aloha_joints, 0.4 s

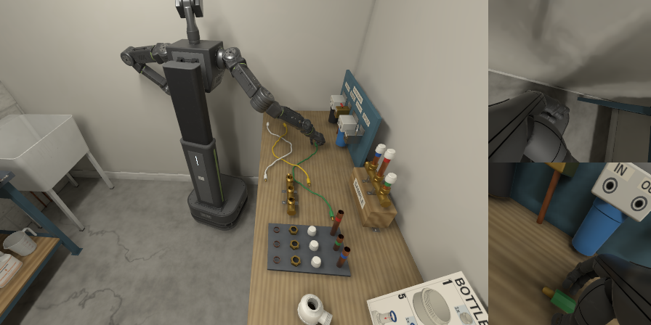R joints 119 137 -144 72 50 -14 52, 99 -717 867, 21 1 -98, 27 -96 5, 32, tips 12 17 104, 20 62 105, 5 62 105, -8 34 56, -18 33 50. L joints -58 89 -20 139 162 10 0, 162 166 967, -7 -96 -28, -46 -22 86, 81, tips 13 10 103, 18 -89 104, 3 -90 105, -11 -90 102, -24 -88 86. Torso joints 875. Base. Camera -1090 -759 1723, 68 31 -66, 37 -93 -5
[-1.021, 1.554, -0.342, 2.421, 2.823, 0.178, -0.002, 1.00, 0.013, 0.010, 0.103, 0.018, -0.089, 0.104, 0.003, -0.090, 0.105, -0.011, -0.090, 0.102, -0.024, -0.088, 0.086, 2.084, 2.388, -2.509, 1.260, 0.877, -0.253, 0.899, 0.40, 0.012, 0.017, 0.104, 0.020, 0.062, 0.105, 0.005, 0.062, 0.105, -0.008, 0.034, 0.056, -0.018, 0.033, 0.050, 0.875, 0.000, 0.000, 0.000]

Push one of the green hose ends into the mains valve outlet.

[-1.008, 1.550, -0.351, 2.421, 2.857, 0.179, -0.036, 1.00, 0.013, 0.010, 0.103, 0.018, -0.089, 0.104, 0.003, -0.090, 0.105, -0.011, -0.090, 0.102, -0.024, -0.088, 0.086, 2.109, 2.385, -2.528, 1.238, 0.871, -0.248, 0.897, 0.39, 0.013, 0.018, 0.104, 0.020, 0.061, 0.105, 0.005, 0.061, 0.105, -0.008, 0.034, 0.055, -0.018, 0.033, 0.050, 0.874, 0.000, 0.000, 0.000]
